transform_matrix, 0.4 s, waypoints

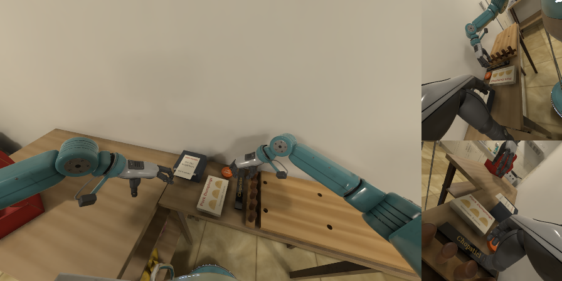R 463 -98 66, 0 -2 -100, 16 99 -2, 33, tips 15 23 124, 21 71 126, 4 71 125. L 343 217 146, 0 0 -100, -50 87 0, 96, tips 15 12 123, 22 -106 124, 4 -107 126. Base. Camera 127 7 582, 72 6 -69, 8 -100 0
right matrix: -0.987 0.161 -0.004 0.463 0.161 0.987 -0.021 -0.098 0.001 -0.022 -1.000 0.066; gripper: 0.033; thumb: 0.015 0.023 0.124; index: 0.021 0.071 0.126; middle: 0.004 0.071 0.125
left matrix: -0.867 -0.498 0.001 0.343 -0.498 0.867 0.002 0.217 -0.002 0.002 -1.000 0.146; gripper: 0.096; thumb: 0.015 0.012 0.123; index: 0.022 -0.106 0.124; middle: 0.004 -0.107 0.126
base: 0.000 0.000 0.000

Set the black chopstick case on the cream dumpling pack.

right matrix: -0.987 0.163 -0.004 0.462 0.163 0.986 -0.022 -0.098 0.001 -0.022 -1.000 0.031; thumb: 0.015 0.022 0.124; middle: 0.004 0.072 0.125
left middle: 0.005 -0.107 0.126
